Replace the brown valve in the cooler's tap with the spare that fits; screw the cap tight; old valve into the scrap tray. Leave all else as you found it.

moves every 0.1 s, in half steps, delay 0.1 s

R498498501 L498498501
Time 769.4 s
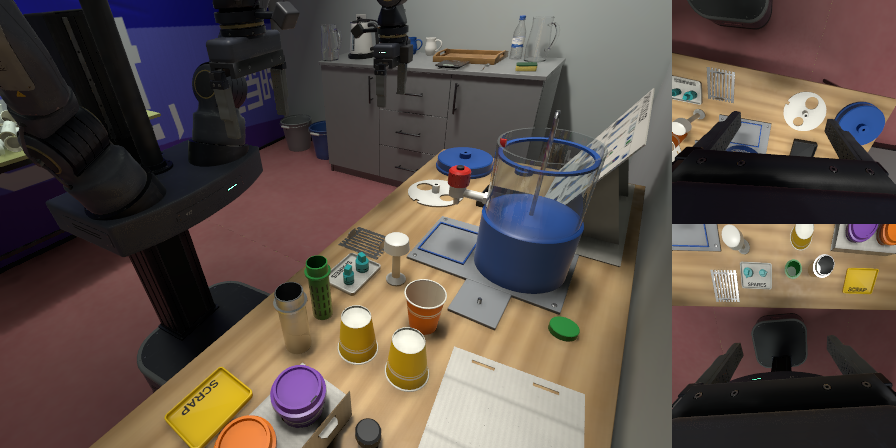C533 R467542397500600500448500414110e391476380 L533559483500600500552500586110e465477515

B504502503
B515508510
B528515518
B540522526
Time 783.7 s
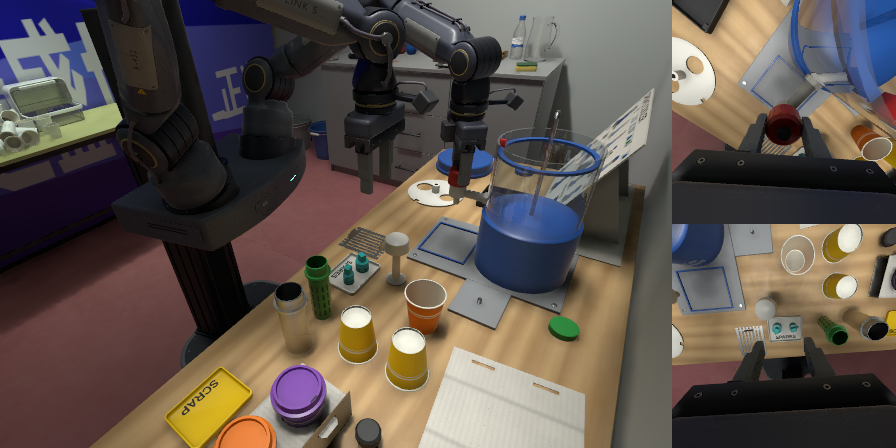C533 R514571393500600500440500420051e444480377 L561587425500600500500500400043e523506490

L499498503499402498500
L498498501499394498500
L498496501500394500500
L498496501500394500500
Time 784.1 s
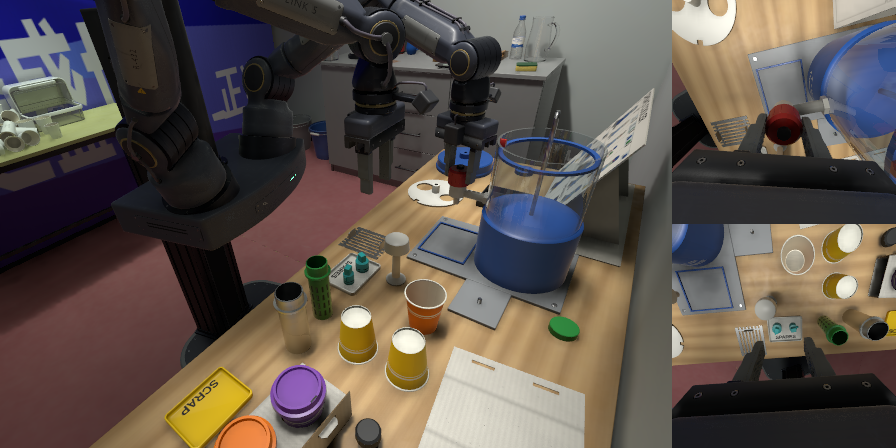C533 R514571393500600500440500420051e444480377 L561587425500600500566500425043e521504488

L498496501499394498500
L499496503499394498500
L499496503500394500500
L499496503500392500500
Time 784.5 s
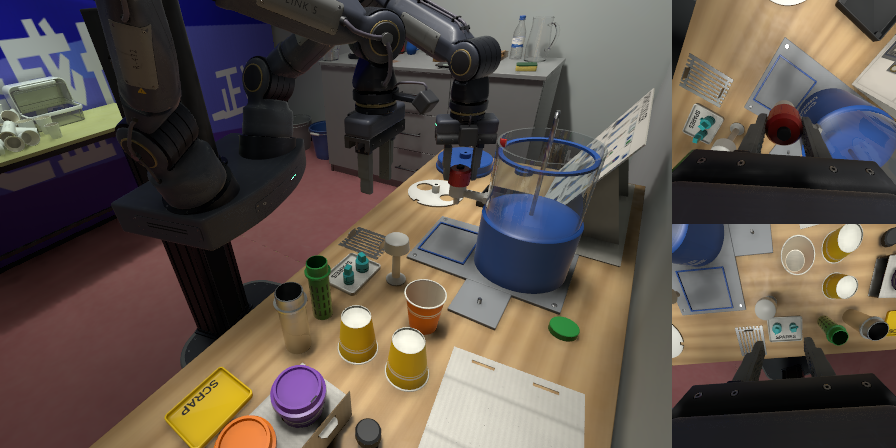C533 R514571393500600500440500420051e444480377 L561587425500600500600500496043e518501485

L499496503499394498500
L499494503500394500500
L499494503500396500500e489496485
L499494503500394500500
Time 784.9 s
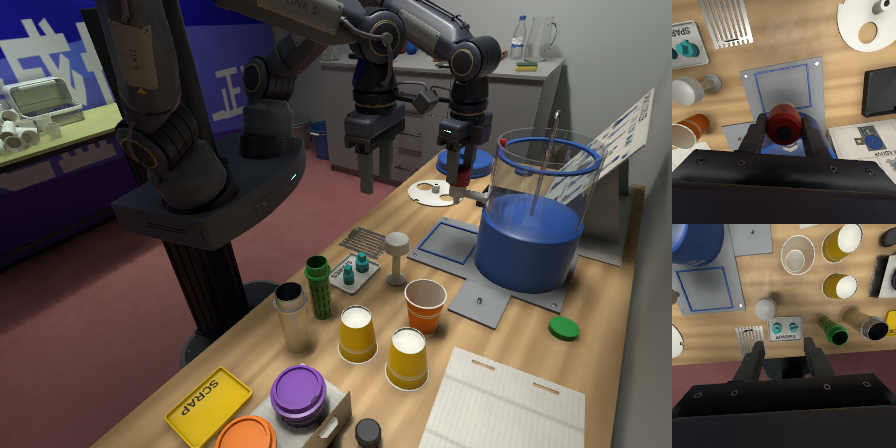C533 R514571393500600500440500420051e444480377 L561587425500600500573500568043e514498481

L499494503500392500500
L499494503500394500500
L499494503500394500500
L499494503500394500500
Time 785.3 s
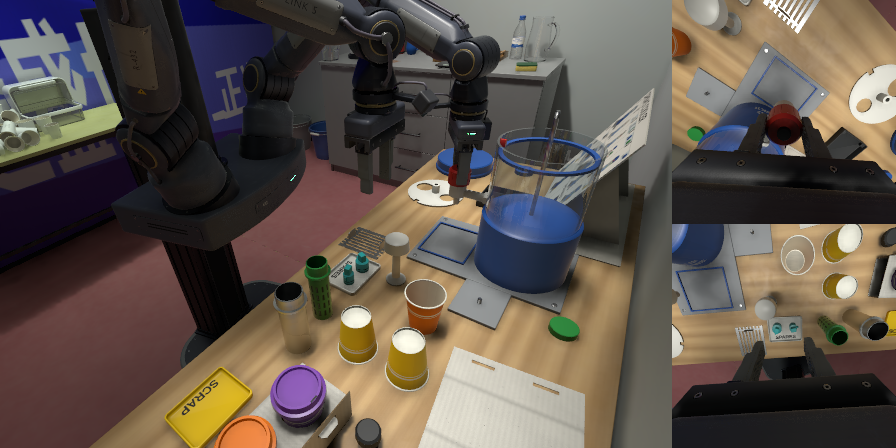C533 R514571393500600500440500420051e444480377 L561587425500600500501500600043e511497478

L499492503500394500500
L499492503500394500500
L499492503500392500500
L499492503500396500500
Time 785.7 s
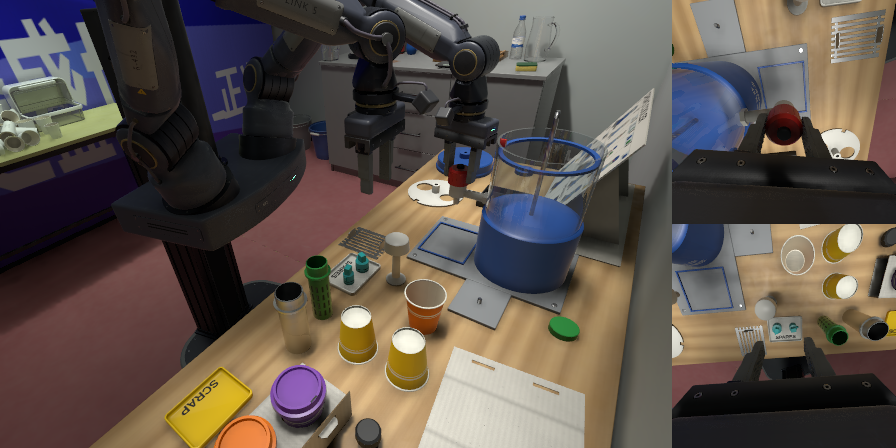C533 R514571393500600500440500420051e444480377 L561587425500600500428500570043e507496473

L499492503500394500500
L499492503500396500500
L499492503500422500500
L499492503500466500500
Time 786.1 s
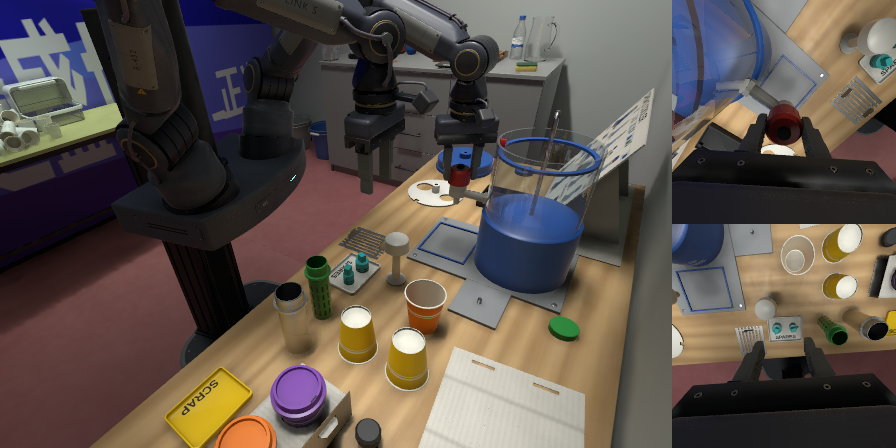C533 R514571393500600500440500420051e444480377 L561587425500600500400500500043e503496468

L499492503500492500500
hold
L499498503500500500500
hold
hold
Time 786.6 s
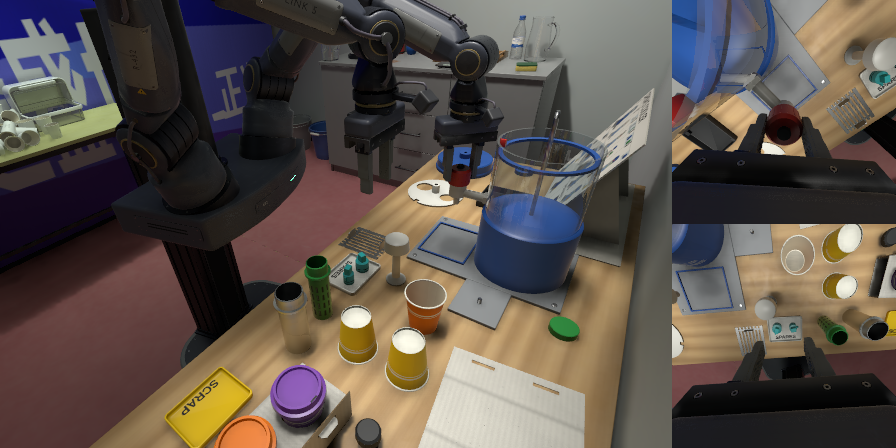C533 R514571393500600500440500420051e444480377 L561587425500600500400500491043e502496467

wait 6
L499498503500500500510
L499498503500500500508
hold
hold
hold
hold
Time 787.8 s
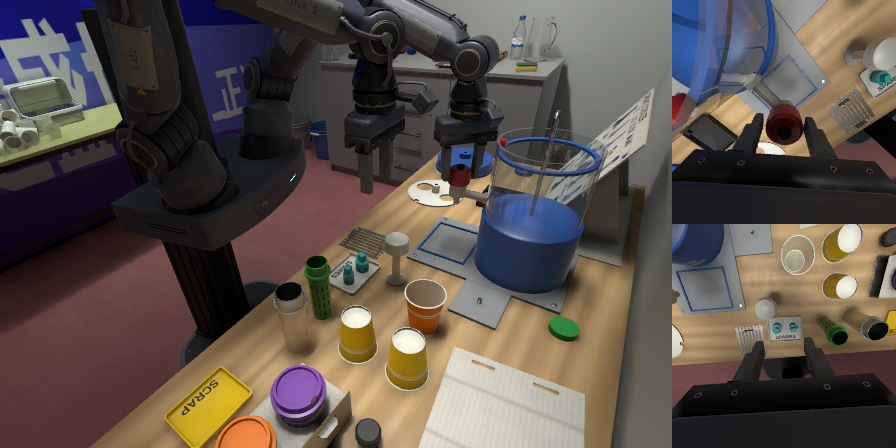C533 R514571393500600500440500420051e444480377 L561587425500600500400500492053e502496467

L498498501500514500500
L496496502500554500500
L497494504500590500500
L499496503500602500500
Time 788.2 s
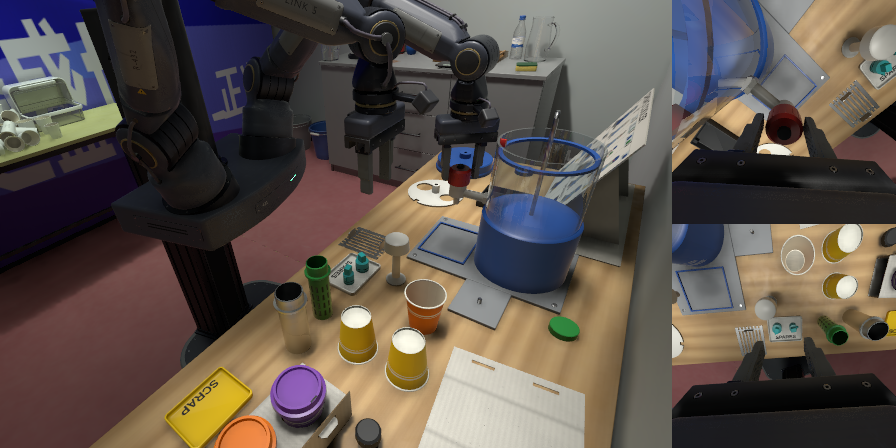C533 R514571393500600500440500420051e444480377 L561587425500600500401500510051e503496468

L498496501500604500500
L499498503500604500500
L499500503500606500500
L498500501500608500500
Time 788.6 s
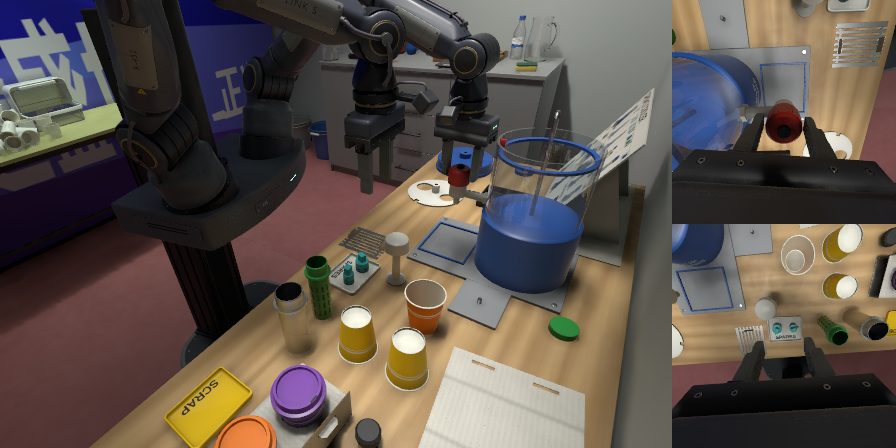C533 R514571393500600500440500420051e444480377 L561586425500600500436500577051e507496473

L498498501500606500500
L499498503500608500500
L499500503500606500500
L498500501500604500500
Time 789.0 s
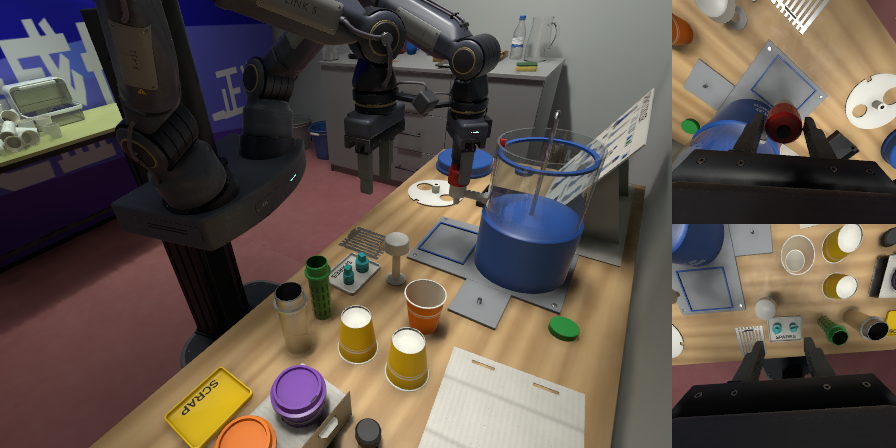C533 R514571393500600500440500420051e444480377 L561586425500600500513500599051e511497477

L498500501500608500500
L498498501500606500500
L498498501500606500500
L498500501500606500500
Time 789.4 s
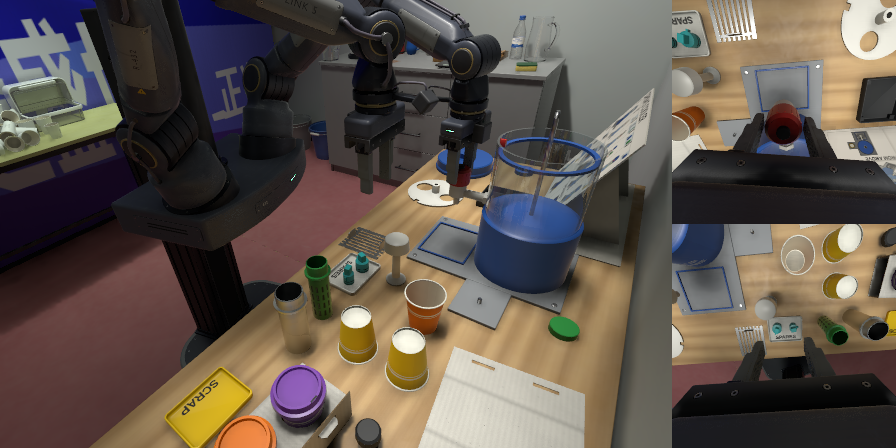C533 R514571393500600500440500420051e444480377 L561586425500600500580500560051e514498481

L499500503500604500500
L499500503500608500500
L498500501500604500500
L498500501500606500500
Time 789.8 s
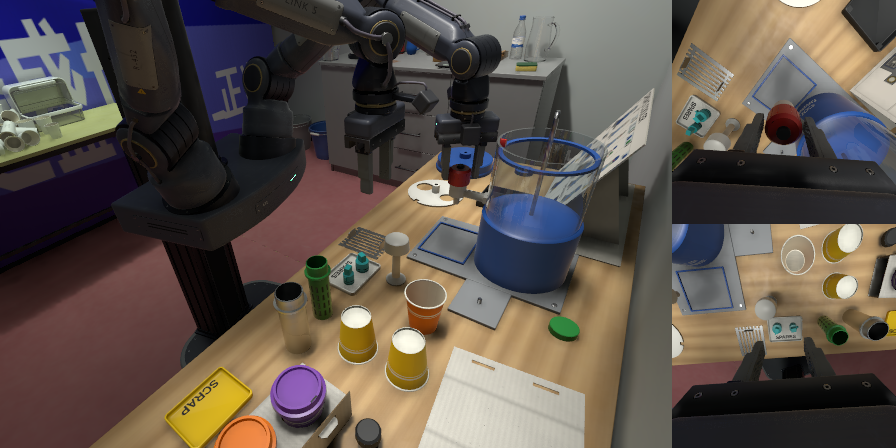C533 R514571393500600500440500420051e444480377 L561587425500600500599500485051e518501485

L498498501500606500500
L499498503499608498500
L498500501499606498500
L498500501500606500500
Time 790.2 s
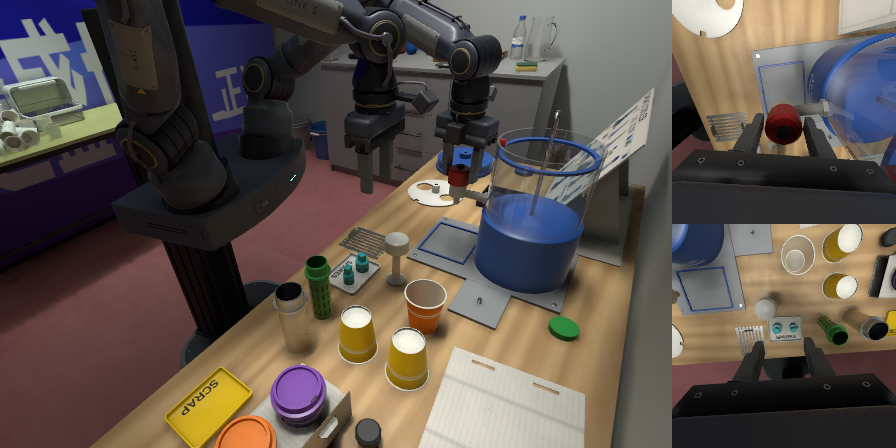C533 R514571393500600500440500420051e444480377 L561587425500600500557500418051e521503488

L498500501500592500500
L499498503500554500500
hold
hold
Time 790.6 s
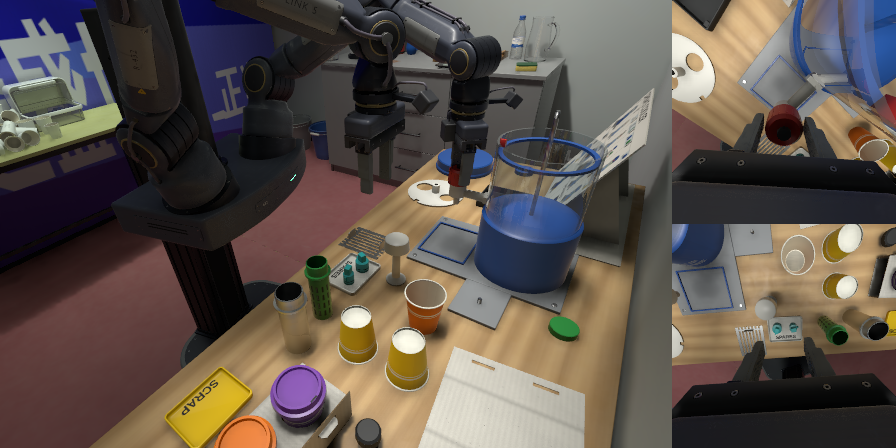C533 R514571393500600500440500420051e444480377 L561587425500600500498500400051e523506490

L498500501500498500483
hold
L498498501
hold
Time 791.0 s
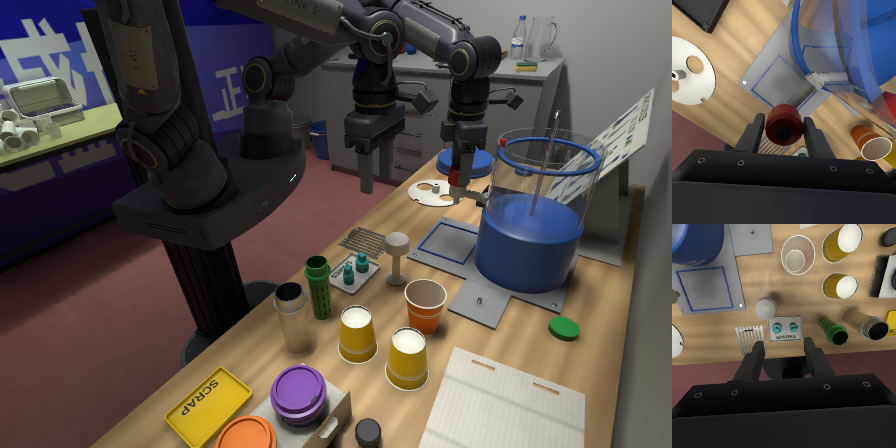C533 R514571393500600500440500420051e444480377 L561587425500600500498500400044e523506490

L499498503499488498500
L499496503499448498500e498498496
L499496503500410500500
L499496503500394500500
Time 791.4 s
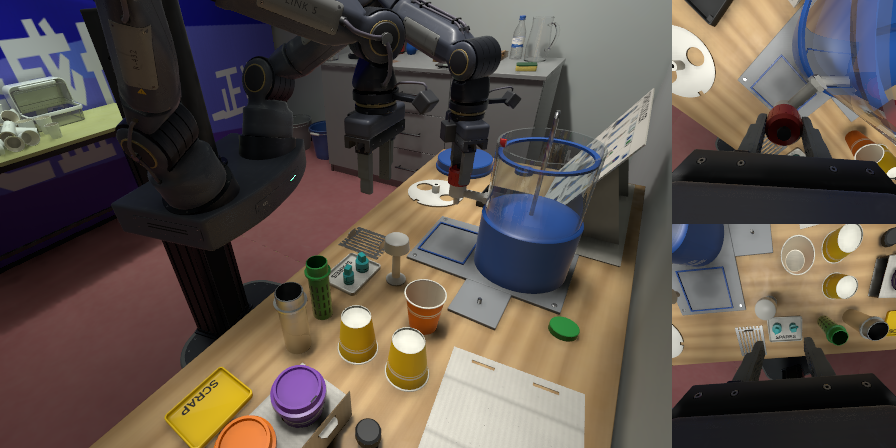C533 R514571393500600500440500420051e444480377 L561587425500600500515500401043e523505490

L499496503500394500500
L499496503500396500500
L499496503500394500500
L499496503500394500500
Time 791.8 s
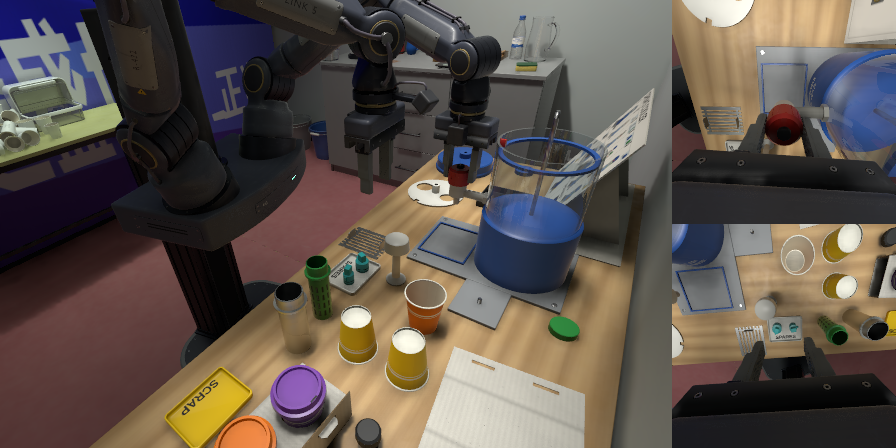C533 R514571393500600500440500420051e444480377 L561587425500600500581500441043e520503487

L499494503500394500500
L499494503500392500500
L499494503500392500500
L499494503500392500500
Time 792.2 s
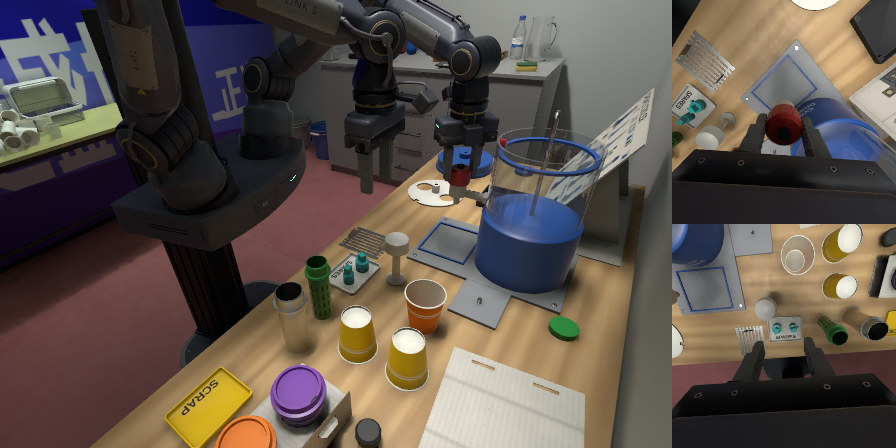C533 R514571393500600500440500420051e444480377 L561587425500600500599500517043e516500484

L499494503500394500500
L499494503500392500500
L499494503500394500500
L499492503500396500500
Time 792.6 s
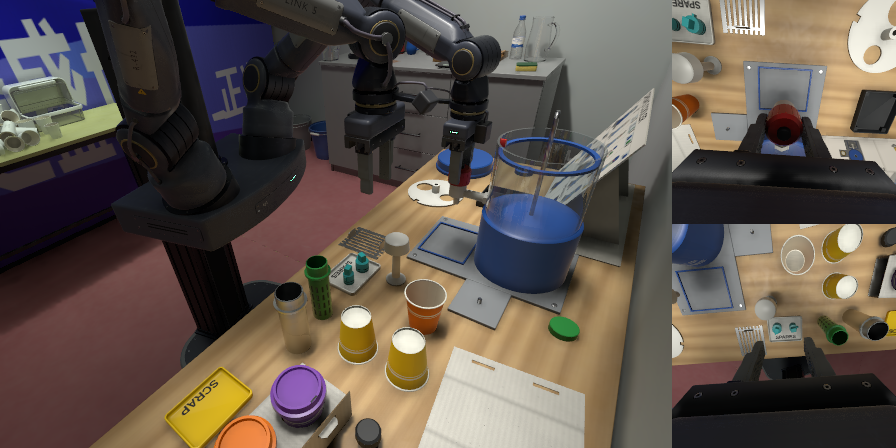C533 R514571393500600500440500420051e444480377 L561587425500600500555500583043e513498479

L499492503500394500500
L499492503500394500500
L499492503500392500500
L499492503500392500500
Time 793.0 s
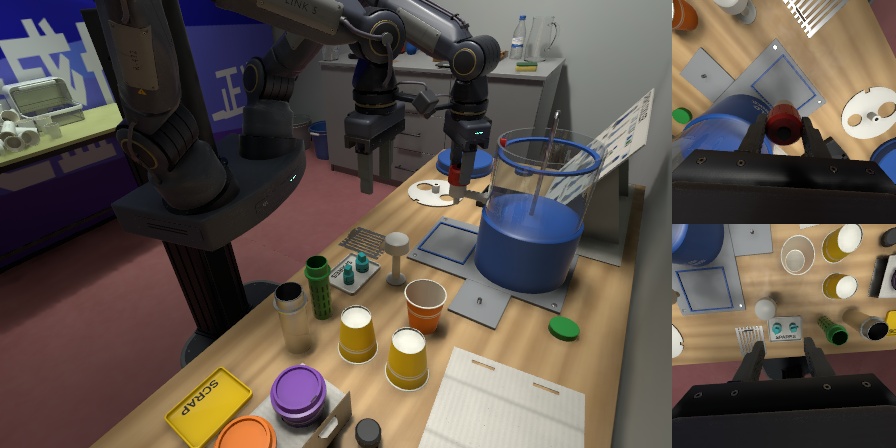C533 R514571393500600500440500420051e444480377 L561587425500600500480500598043e509496475

L499492503500394500500e488498484
L499492503500394500500
L499490503500394500500
L499490503500394500500
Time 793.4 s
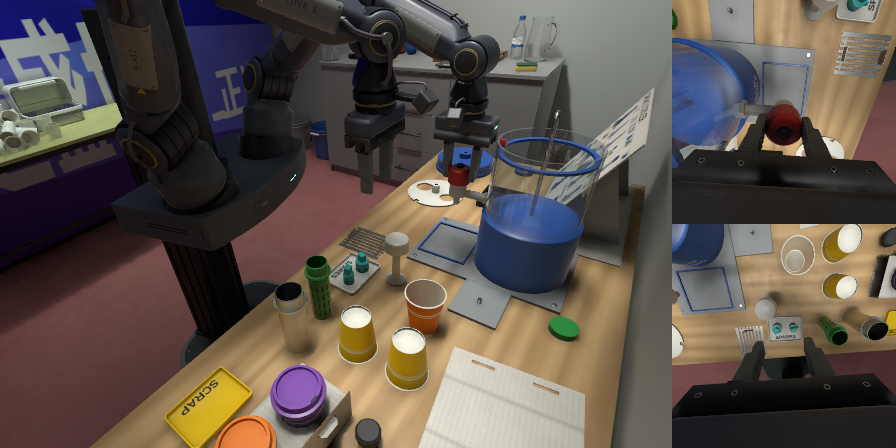C533 R514571393500600500440500420051e444480377 L561587425500600500415500553043e505495471

L499490503500406500500
L499490503500446500500
hold
hold
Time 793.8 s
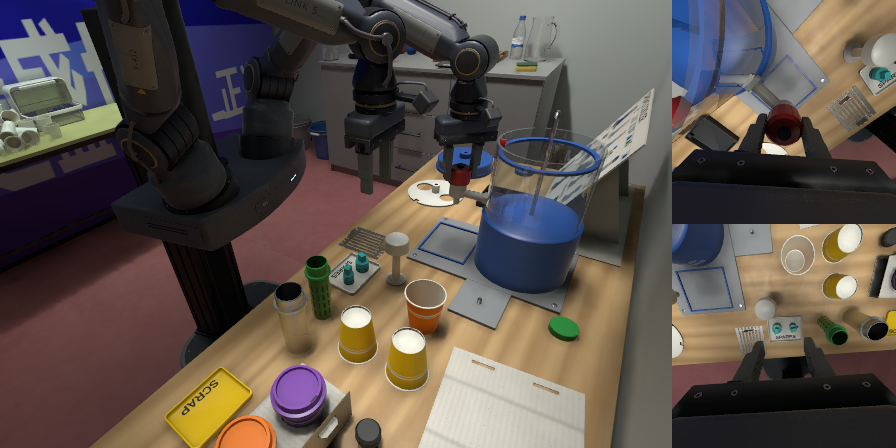C533 R514571393500600500440500420051e444480377 L561587425500600500400500493043e502495467

L499498503500500500500
hold
hold
hold
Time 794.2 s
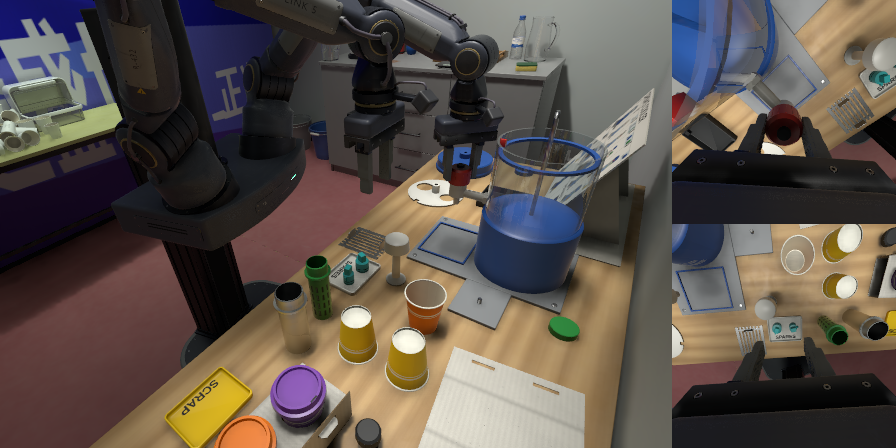C533 R514571393500600500440500420051e444480377 L561587425500600500400500491043e502496467

hold
L499498503500500500500
hold
hold
hold
L499498503500500500510
L499498503500500500508
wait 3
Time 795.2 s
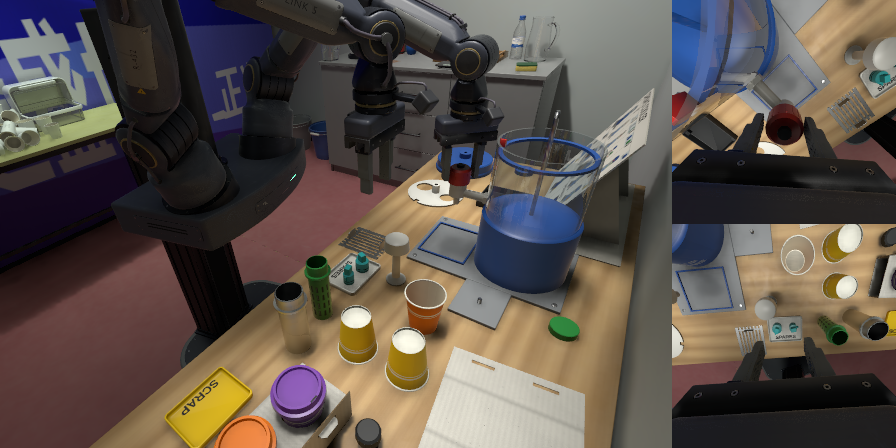C533 R514571393500600500440500420051e444480377 L561587425500600500400500491051e502496467

hold
L498498501500518500500
L498494501500558500500
L499492503500592500500
L497494504500604500500
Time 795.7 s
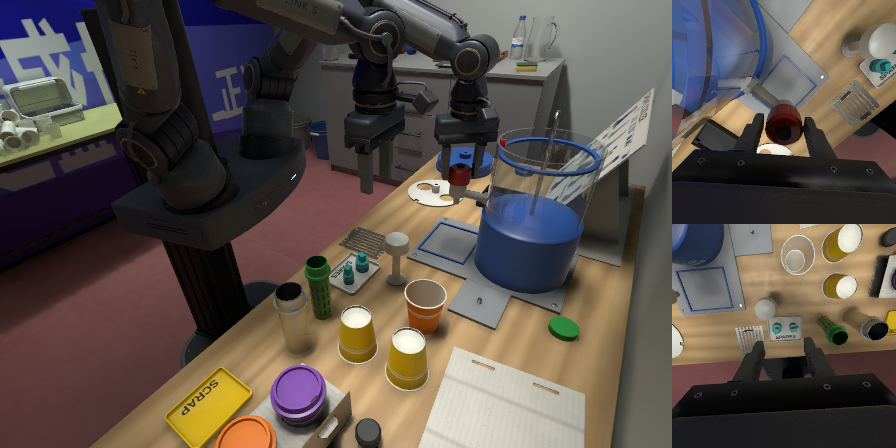C533 R514571393500600500440500420051e444480377 L561586425500600500401500511051e503496468

L496498502499606498500
L498500501500606500500
L499500503500608500500
L499500503500608500500
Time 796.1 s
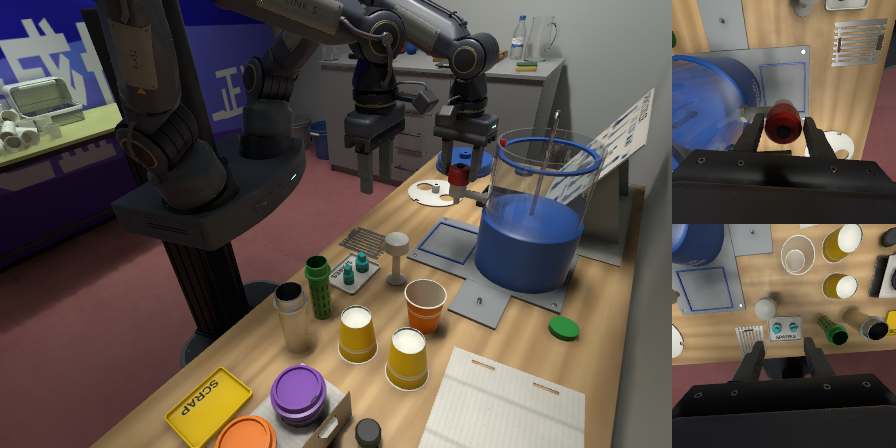C533 R514571393500600500440500420051e444480377 L561586425500600500438500578051e507495473

L499498503500604500500
L498498501500606500500
L498498501500604500500
L498500501500608500500
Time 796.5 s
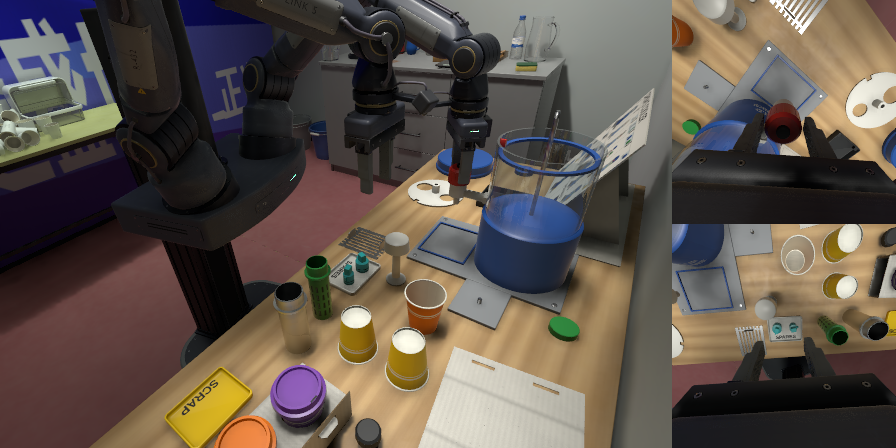C533 R514571393500600500440500420051e444480377 L561586425500600500513500599051e511496477

L498500501500604500500
L498500501500606500500
L499500503500608500500
L499500503500608500500
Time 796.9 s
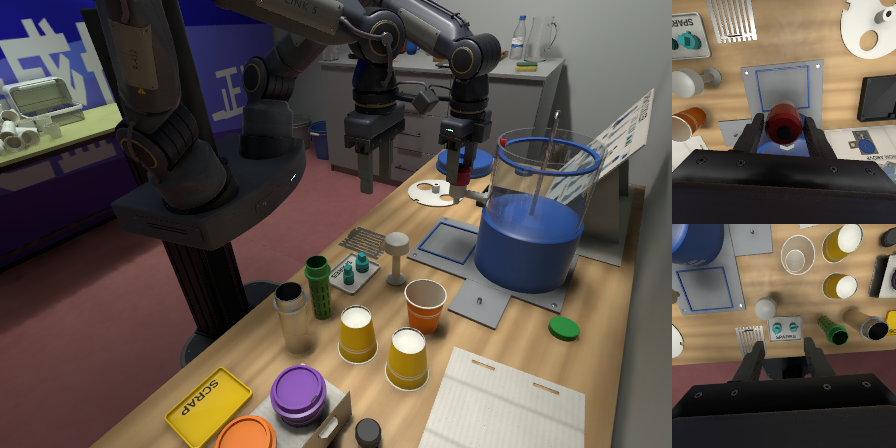C533 R514571393500600500440500420051e444480377 L561586425500600500580500559051e514498481

L498500501500606500500
L498498501499606498500
L498498501499608498500
L499498503500608500500
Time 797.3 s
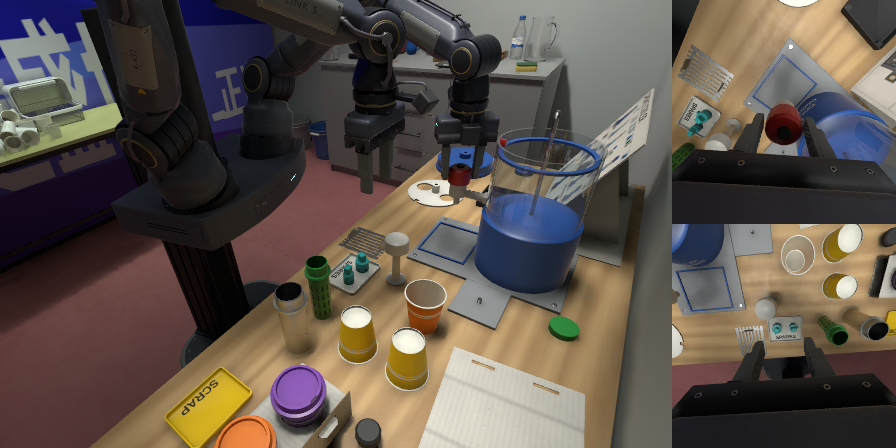C533 R514571393500600500440500420051e444480377 L561586425500600500599500483051e518500485

L498500501500606500500
L498500501500604500500
L498500501502604499500
L498500501500606500500
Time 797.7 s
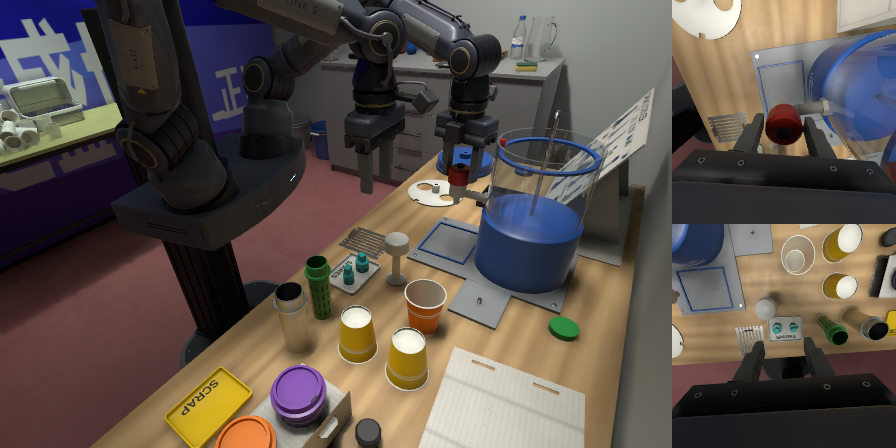C533 R514571393500600500440500420051e444480377 L561586425500600500556500417051e521503488

L498500501500588500500
L499498503499548498500
hold
hold
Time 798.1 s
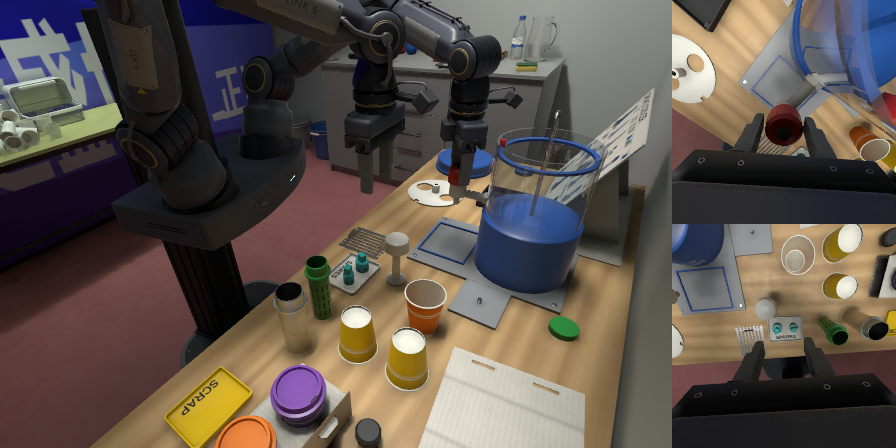C533 R514571393500600500440500420051e444480377 L561587425500600500498500400051e523505490

L498498501500498500483
hold
hold
hold
hold
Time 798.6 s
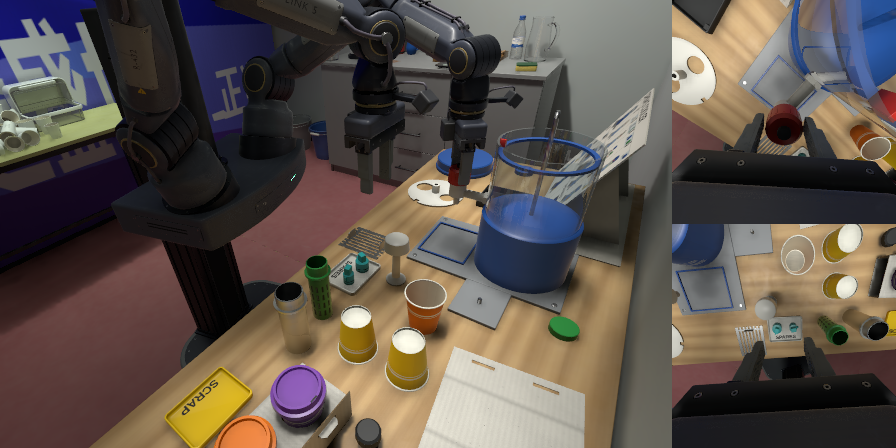C533 R514571393500600500440500420051e444480377 L561586425500600500498500400045e523505490

hold
L499500503500484500500
L499500503500442500500e500500496
L499498503500408500500
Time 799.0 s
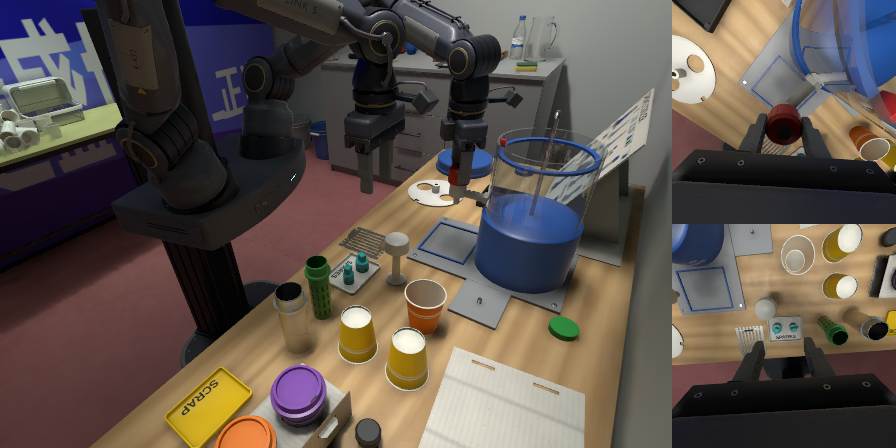C533 R514571393500600500440500420051e444480377 L561586425500600500502500400043e522505490

L499498503500396500500
L499498503500394500500
L499498503498394501500
L499498503498394501500
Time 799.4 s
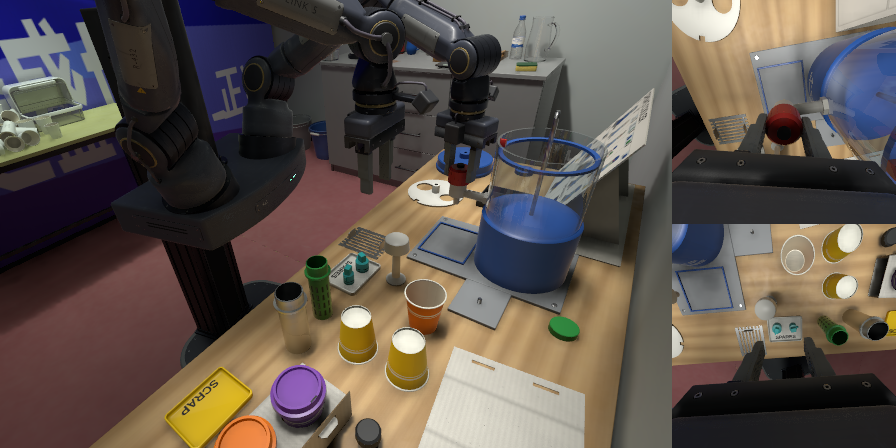C533 R514571393500600500439500420051e444480377 L561586425500600500569500428043e520503488

L499498503500394500500
L499498503500392500500
L499496503500394500500
L499496503500394500500
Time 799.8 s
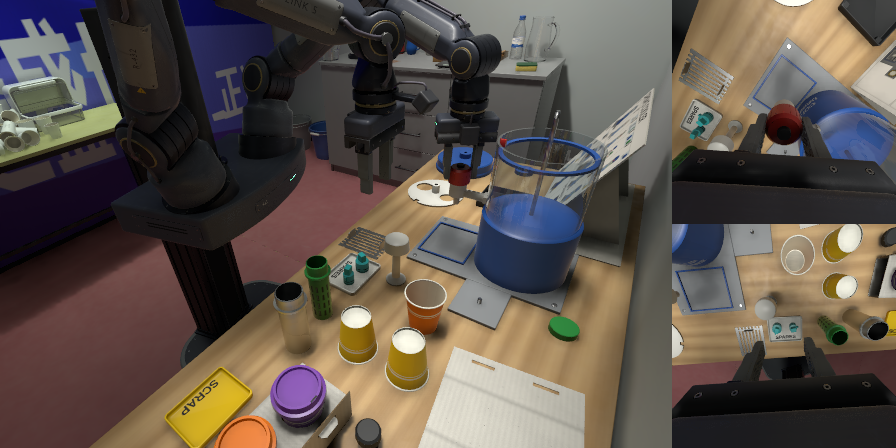C533 R514571393500600500440500420051e444480377 L561586425500600500600500500043e517500484

L499496503500396500500
L499496503500392500500
L499496503500394500500
L499496503500394500500
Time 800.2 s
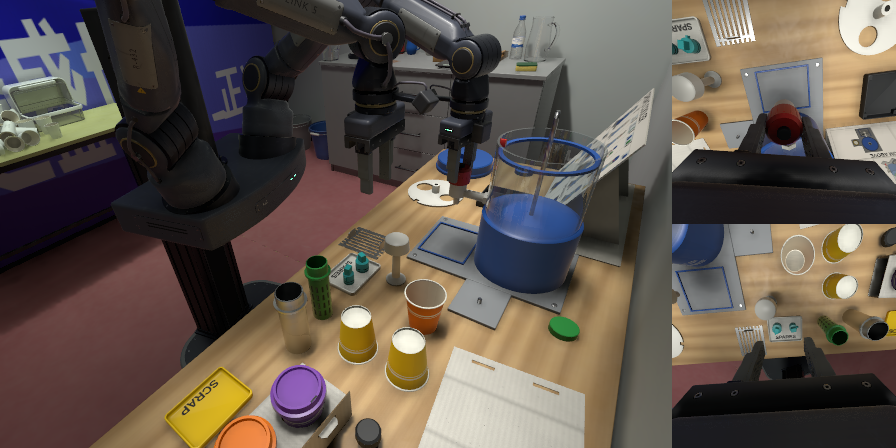C533 R514571393500600500440500420051e444480377 L561586425500600500570500572043e514498480

L499496503500392500500
L499494503500394500500
L499494503500394500500
L499494503500394500500
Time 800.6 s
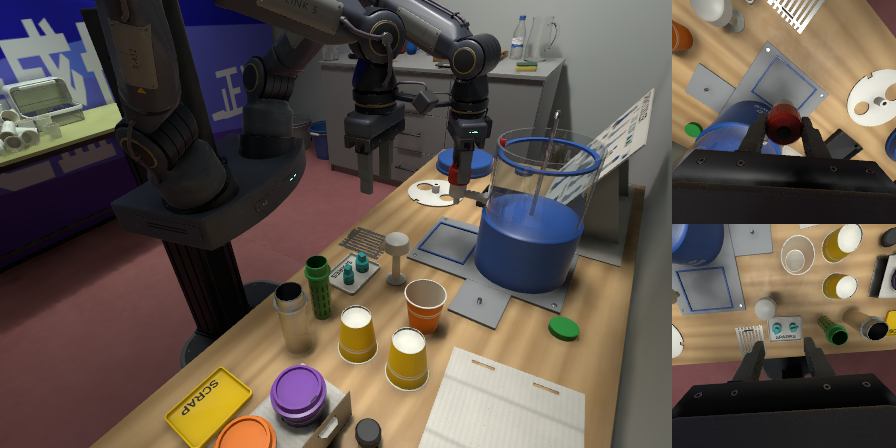C533 R514571393500600500440500420051e444480377 L561586425500600500497500600043e510496476

L499494503500394500500
L499494503500392500500
L499494503500392500500
L499494503500396500500
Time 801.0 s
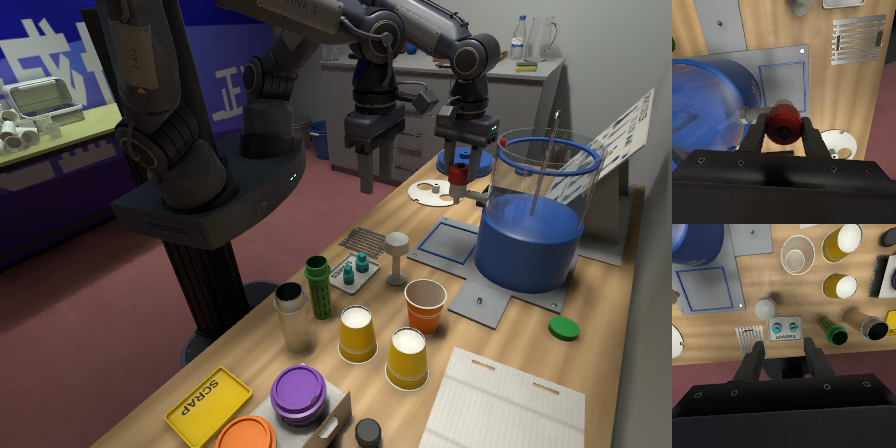C533 R514571393500600500440500420051e444480377 L561586425500600500426500567043e506495471

L499492503500394500500
L499492503500412500500
L498498501500450500500
hold
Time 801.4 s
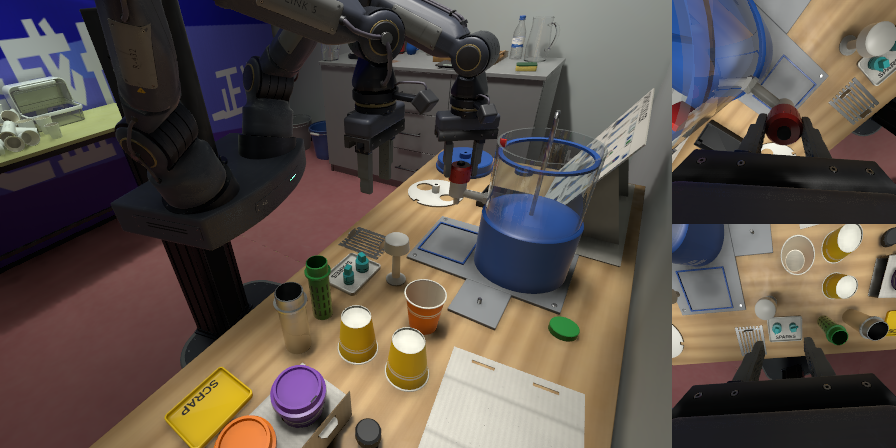C533 R514571393500600500440500420051e444480377 L561585425500600499400500498043e502495467

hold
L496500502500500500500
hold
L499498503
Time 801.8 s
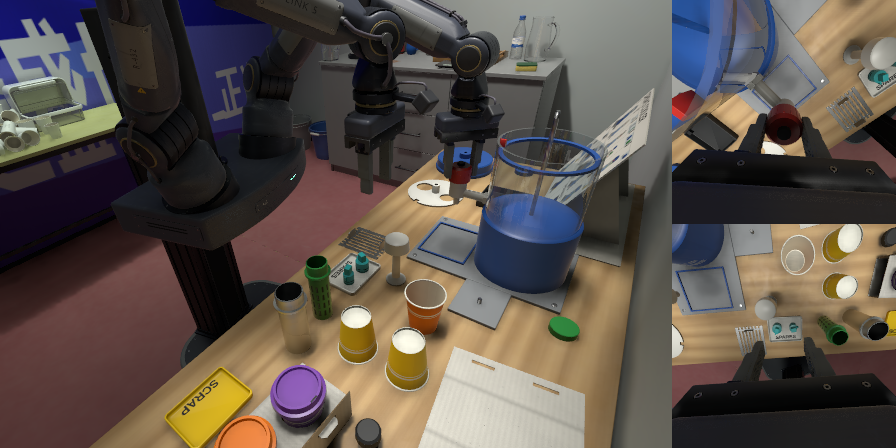C533 R514571393500600500440500420051e444480377 L561585425500600500400500492043e502495467

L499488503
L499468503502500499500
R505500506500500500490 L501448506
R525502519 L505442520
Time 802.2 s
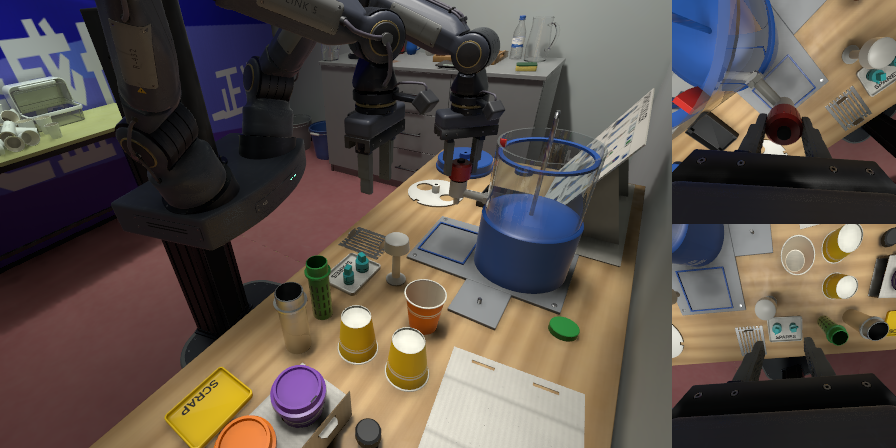C533 R514571393500600500440500420051e444480377 L561582425500600500400500492043e501494467

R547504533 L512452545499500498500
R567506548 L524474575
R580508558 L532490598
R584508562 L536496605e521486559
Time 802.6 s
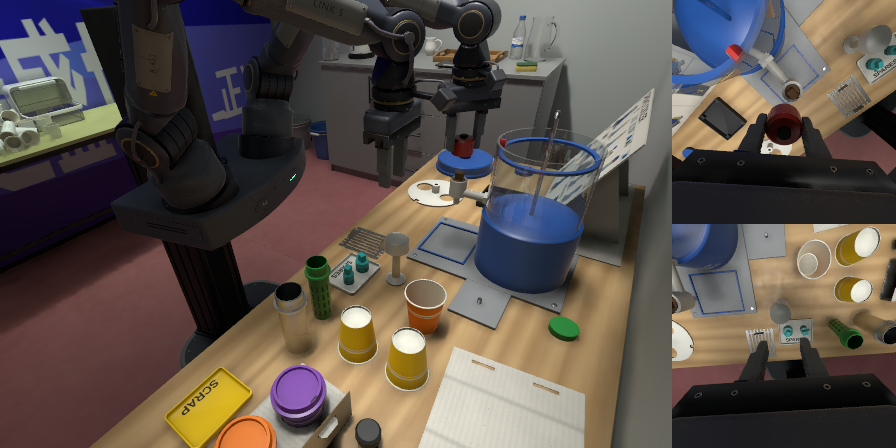C533 R524572399499600500440500420041e454484379 L564573434501600500400501492043e500488474

R586508561 L535494607
R586510561 L535494607
R586512561 L534494606
R582512557 L531494600
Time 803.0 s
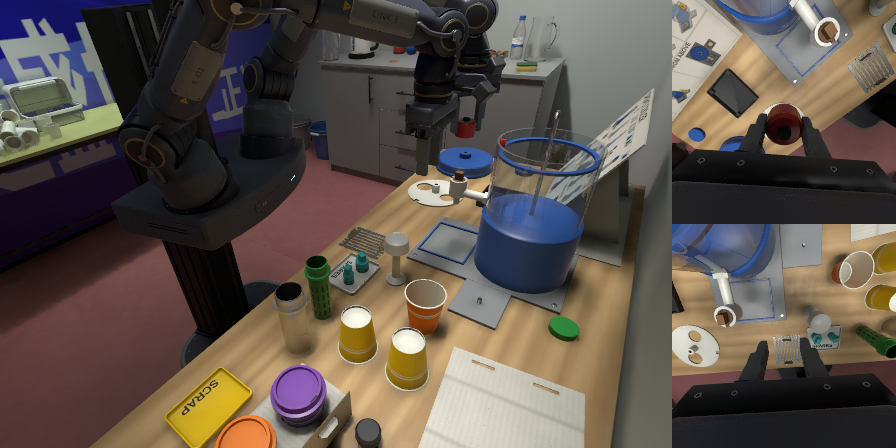C533 R543574413499600500439500420041e472493388 L572572457501600500400501492043e504485486

R571510548 L527494587
R552508535 L519496564
R531504523 L511496539
R513500509 L504496518
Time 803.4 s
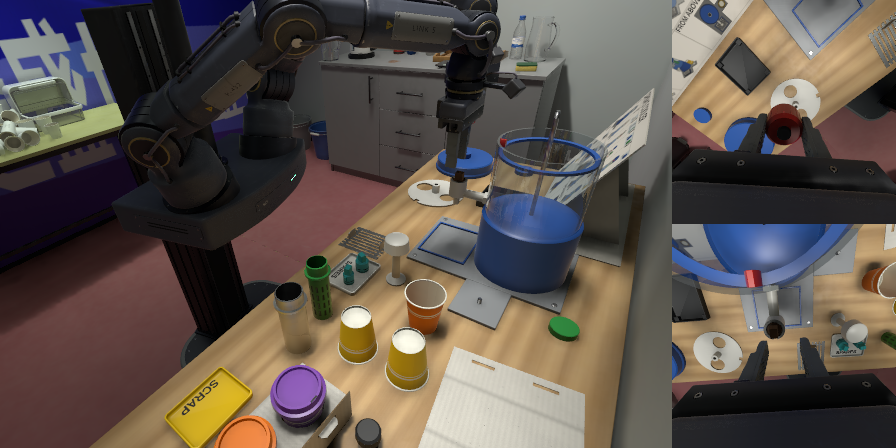C533 R558577424499600500440499420041e485505400 L578572476501600500400501492043e506485495

hold
hold
hold
hold
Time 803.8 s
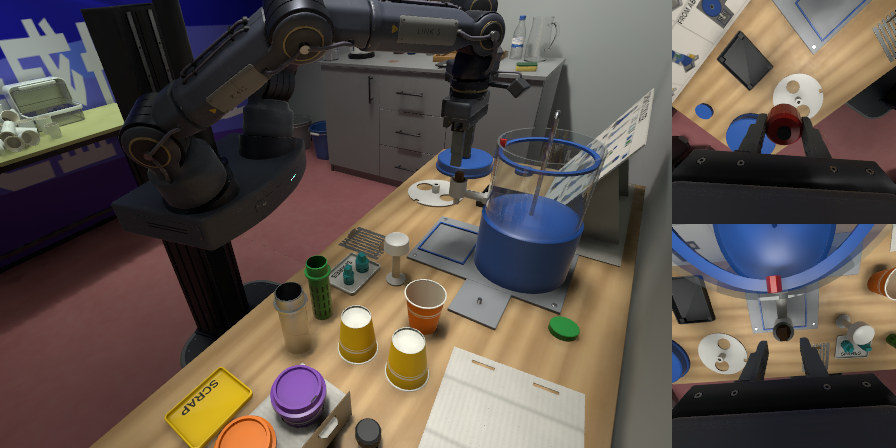C533 R560577425500600500440500420041e486506402 L579571478501600500400501492043e507485496

hold
R496498497 L498498496
hold
L496498497
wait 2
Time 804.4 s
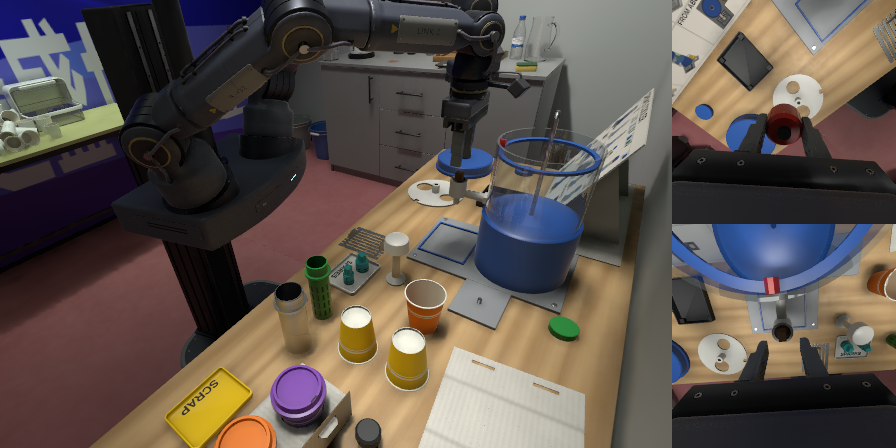C533 R560577425500600500440500420041e486506402 L579571478501600500400501492043e507485496

R500520500501500497485
R501540502e509520491
R500544500
R500536500
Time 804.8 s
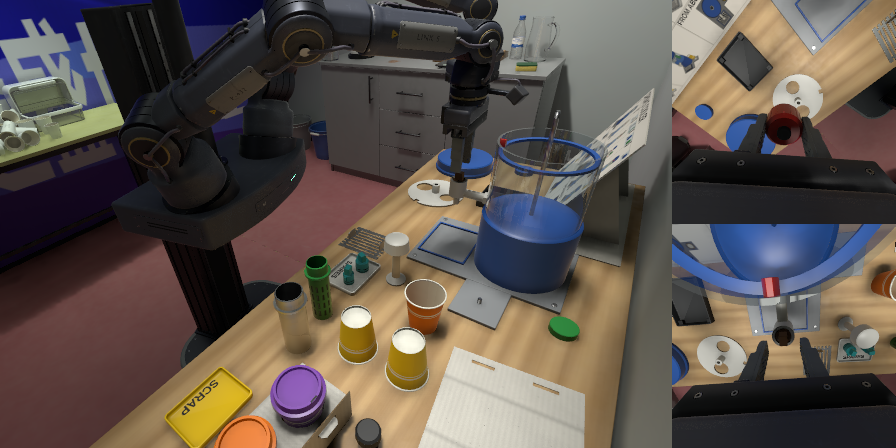C533 R561581425501600500440501420035e487508401 L579571478501600500400501492043e507485496

R497518499
R496506500
hold
R498498501500498500475
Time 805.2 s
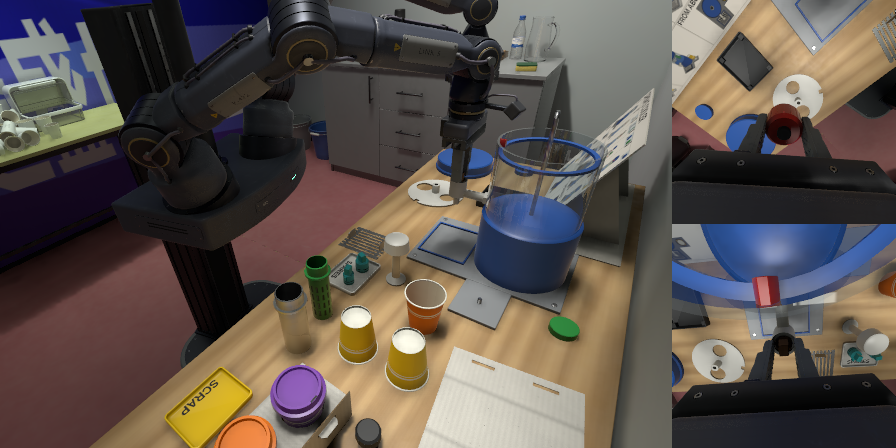C533 R561586425501600500439501420026e488510400 L579571478501600500400501492043e507485496

hold
hold
hold
hold
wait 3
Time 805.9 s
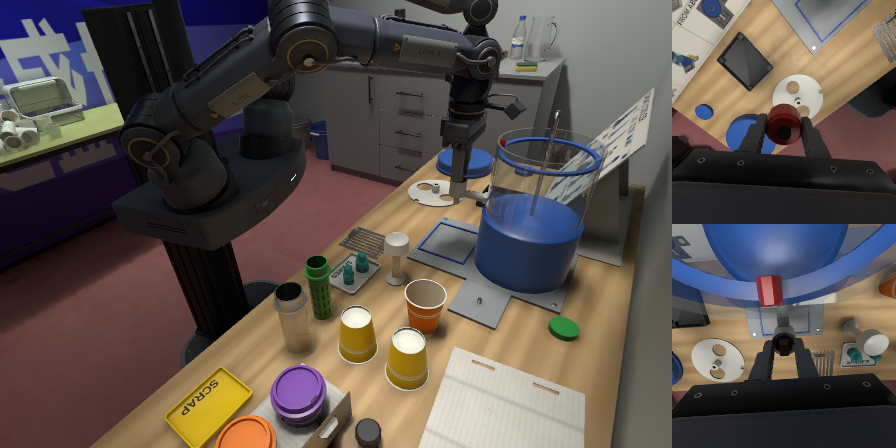C533 R561586425501600500440501420026e488510400 L579571478501600500400501492043e507485496

hold
hold
hold
hold
R497476499
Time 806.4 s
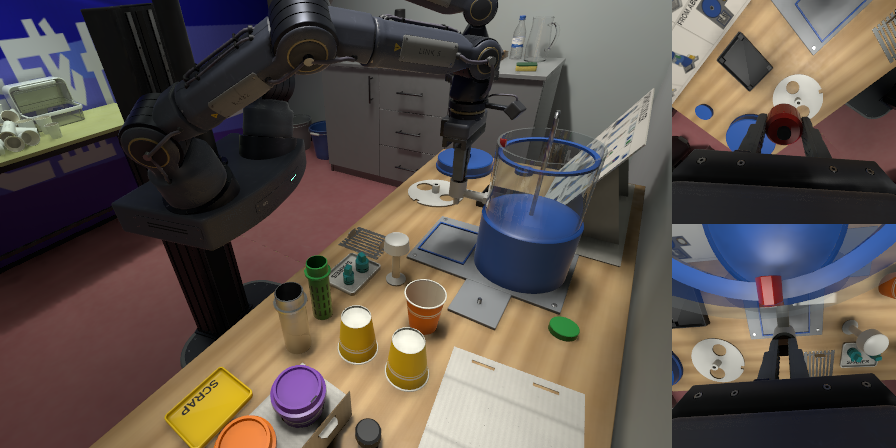C533 R561586425501600500440501420011e488510400 L579571478501600500400501492043e507485496

R496454497
R491444495
R482446489500496500500
R456466467500488500500
